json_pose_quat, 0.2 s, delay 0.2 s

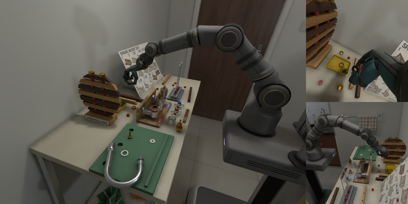R 665 -16 148, 4 19 -98, 97 -26 -1, 9, tips 15 24 90, 15 53 92, 5 37 54. Base. Camera 303 693 493, 27 -83 -49, -94 -34 6
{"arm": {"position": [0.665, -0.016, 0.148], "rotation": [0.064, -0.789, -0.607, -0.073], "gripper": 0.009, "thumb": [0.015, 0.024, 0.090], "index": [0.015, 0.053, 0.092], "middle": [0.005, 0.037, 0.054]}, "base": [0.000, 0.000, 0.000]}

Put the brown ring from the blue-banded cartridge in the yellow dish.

{"arm": {"position": [0.713, 0.014, 0.056], "rotation": [0.065, -0.756, -0.647, -0.075], "gripper": 0.000, "thumb": [0.015, 0.027, 0.089], "index": [0.016, 0.046, 0.089], "middle": [0.005, 0.038, 0.053]}}
